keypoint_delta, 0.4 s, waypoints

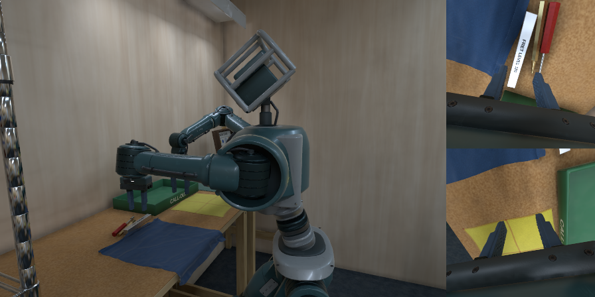R -182 328 1071, 0 100 0, -92 0 40, 50. L -332 363 980, 1 100 0, -97 1 25, 44. Base. Camera 434, 0 14 99, 100 2 0

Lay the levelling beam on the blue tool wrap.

R501500499499500502499499501 L500499499500500501500500501 B498500500
